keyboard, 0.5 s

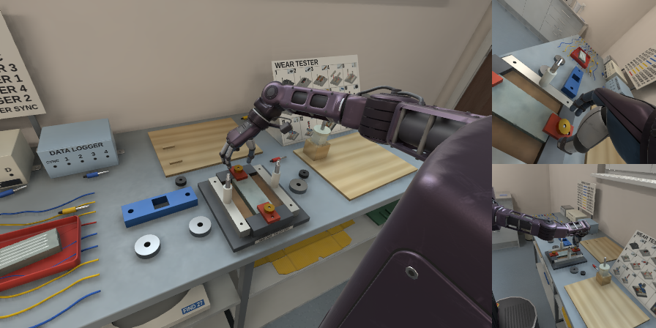R 11 426 560, 0 100 0, -93 0 -37, 47, tips 13 10 105, 20 69 106, 5 69 106, -9 34 56, -18 33 50. Base. Camera 514, 4 61 79, 100 -7 0

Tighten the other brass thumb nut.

> a1 f20 w1 x15 thumb 0 5 0 index 0 -8 0 middle 1 -8 0 ring -1 0 0 little 0 -1 0
